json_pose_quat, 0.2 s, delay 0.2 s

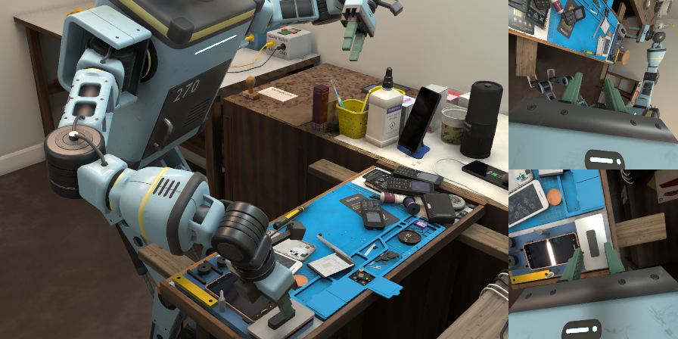R 566 -426 836, 10 40 -91, 97 -26 -1, 39. L 412 225 1089, 9 -72 -69, -14 -70 70, 41. Base. Camera 945 -1145 1535, -45 76 -47, 86 51 0
{"right": {"position": [0.566, -0.426, 0.836], "rotation": [0.131, -0.775, -0.595, -0.164], "gripper": 0.039}, "left": {"position": [0.412, 0.225, 1.089], "rotation": [0.387, 0.919, -0.046, 0.069], "gripper": 0.041}, "base": [0.000, 0.000, 0.000]}

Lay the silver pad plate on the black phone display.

{"right": {"position": [0.566, -0.419, 0.819], "rotation": [0.131, -0.776, -0.595, -0.164]}}
